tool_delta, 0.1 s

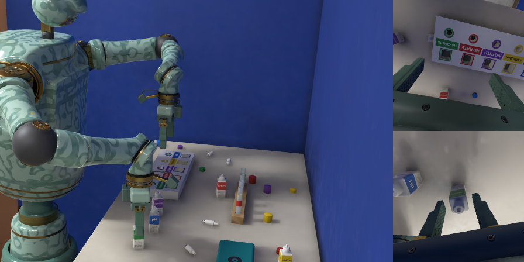R -116 671 1226, 0 100 0, 14 0 -99, 46. L -67 555 1598, 0 100 0, 15 0 99, 110. Base. Camera 731, 2 31 95, 100 -5 0

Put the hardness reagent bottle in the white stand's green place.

R500500510500500500500 L500500500 B500500500
